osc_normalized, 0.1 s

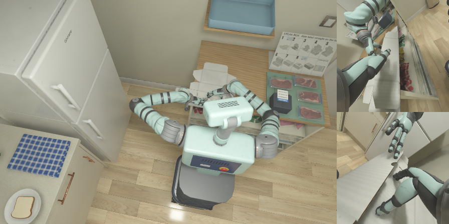R 474 -4 893, 1 2 -100, 3 100 2, 81, tips 13 -11 103, 18 89 104, 4 91 105. L 373 127 919, 0 0 -100, -48 87 -1, 24, tips 47 -87 62, 22 -118 84, 2 -129 86. Base. Camera -345 170 2250, 43 9 -90, 18 -98 -1

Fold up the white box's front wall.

[0.000, 0.000, 0.000, 0.000, 0.000, 0.000, -1.00, 0.000, 0.000, 0.000, 0.000, 0.000, 0.000, 0.000, 0.000, 0.000, -0.023, 0.010, 0.013, 0.001, 0.004, -0.025, 0.46, 0.000, 0.000, 0.000, 0.000, 0.000, 0.000, 0.004, 0.009, 0.009, 0.000, 0.000, 0.000]
